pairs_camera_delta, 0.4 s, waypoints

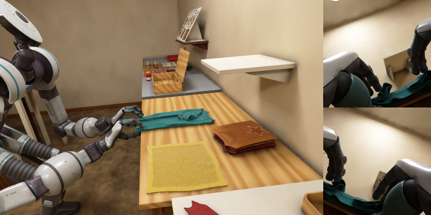R -121 114 985, 93 4 37, 18 -92 -35, 31, tips 21 33 153, 30 84 155, 6 85 154. L -131 68 1099, 97 24 -9, -19 91 37, 31, tips 22 -34 153, 30 -85 154, 6 -85 154. Base. Camera 493, -7 -91 -40

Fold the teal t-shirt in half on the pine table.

R: grip=-5 thumb thumb_x=+0 thumb_y=-1 thumb_z=+0 index index_x=+0 index_y=-1 index_z=+1 middle middle_x=+0 middle_y=-2 middle_z=-1 | L: position x=+1 y=+0 z=+0 grip=-10 thumb thumb_x=+1 thumb_y=-10 thumb_z=-2 index index_x=+0 index_y=+7 index_z=-1 middle middle_x=+0 middle_y=+3 middle_z=-1 | base forward=+0 left=+0 turn_left=+0.0
